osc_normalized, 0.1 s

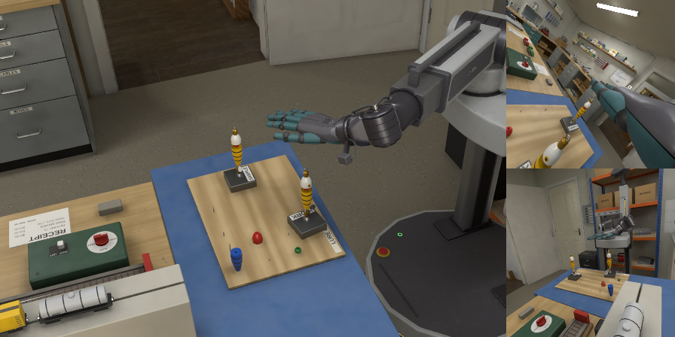R 639 158 205, 25 -36 -90, 51 -74 44, 26, tips 56 104 74, 27 140 93, 4 150 97, -17 142 92, -40 121 81. Base. Camera 1094 1246 1126, -23 -74 -63, -93 35 -7

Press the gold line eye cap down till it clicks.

done
